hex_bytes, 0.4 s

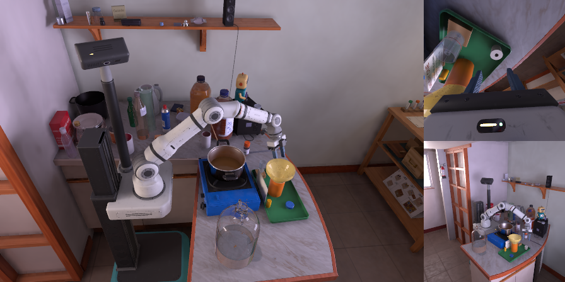R 411 1003 1092, 29 91 -31, 70 2 71, 56. Base. Camera 2037, 2 63 77, 100 -4 0

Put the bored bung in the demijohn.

83488E93A8837739417E8800800800
